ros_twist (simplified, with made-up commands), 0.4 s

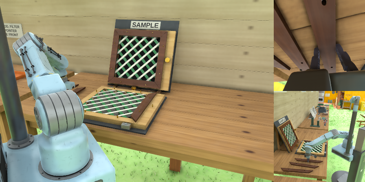R 182 643 19, 0 0 -100, 66 -76 0, 39. Base. Camera -24 -606 524, 45 81 -37, 87 -49 0

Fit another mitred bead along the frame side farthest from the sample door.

twist: {linear: {x: 0.042, y: -0.122, z: 0.116}, angular: {x: 0.00, y: 0.00, z: -0.56}}
gripper: {position: 0.030}
cmd_vel: {linear: {x: 0.000, y: 0.000}, angular: {z: 0.000}}
